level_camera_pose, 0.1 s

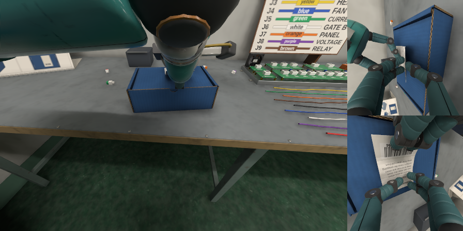R 5 125 379, -50 87 -5, -86 -50 -8, 7, tips 0 -12 145, 12 12 147, -12 12 147. L 17 114 301, 4 56 83, -3 83 -56, 0, tips 0 8 145, 12 -9 147, -12 -8 146. Base. Head 0 42. Camera 1024, 0 67 74, 100 0 0
R501531345450587495414450492007t500500500i500500500m500500500 L504528325504556583497583444000t500500500i500500500m500500500 B500500500 E500500

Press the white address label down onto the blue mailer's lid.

R502533345450587495414450492017t500490503i500501500 L504528326504556583497583445004t500504500i500496500m500496500
